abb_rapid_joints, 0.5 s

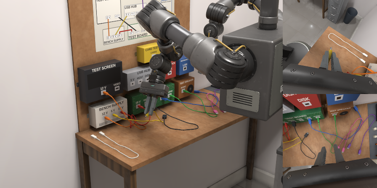R joints 123 37 -118 135 -69 -1 10, 450 -254 216, 26 -2 -97, -9 -100 0, 26. L joints 112 -10 -134 98 -76 29 104, 458 158 138, -11 56 -82, 98 20 0, 10. Torso joints 728. Base. Camera -486 1358 780, 59 -73 -35, -78 -63 -2
T_ROB_R: MoveAbsJ [122.8,36.9,-117.7,135.4,-69.4,-1.3,10.1], vmax, fine, tool0;
T_ROB_R: g_MoveTo 25.7;
T_ROB_L: MoveAbsJ [112.1,-10.3,-133.8,97.6,-75.5,28.8,104.1], vmax, fine, tool0;
T_ROB_L: g_MoveTo 9.7;
Set_torso [727.6];
Set_base [0.0,0.0,0.0];

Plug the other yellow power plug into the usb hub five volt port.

T_ROB_R: MoveAbsJ [122.6,36.9,-117.7,135.4,-69.3,-1.5,10.1], vmax, fine, tool0;
T_ROB_L: MoveAbsJ [119.7,-17.0,-134.1,101.3,-70.5,15.9,79.1], vmax, fine, tool0;
T_ROB_L: g_MoveTo 5.8;
Set_base [0.3,0.0,0.0];
